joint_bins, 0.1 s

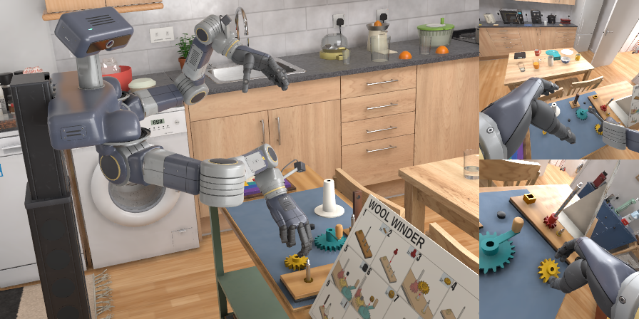R joints 52 91 -102 104 58 -101 128, 485 -322 59, 0 0 -100, 26 -97 0, 41, tips 15 19 124, 24 75 126, 6 74 125, -10 40 66, -21 39 60. L joints 20 99 -44 89 73 -89 78, 523 -38 410, -2 -64 -77, -100 4 0, 96, tips 15 12 123, 21 -106 124, 4 -106 125, -13 -107 122, -28 -104 102. Torso joints 542. Base. Camera 25 -1522 782, 25 90 -35, 95 -29 -7

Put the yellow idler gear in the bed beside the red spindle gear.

128 125 125 127 125 129 129 86 128 129 128 128 127 128 128 127 128 128 128 128 128 128 128 128 128 128 128 128 128 128 255 128 128 128 128 128 128 128 128 128 128 128 128 128 128 128 128 128 128 128
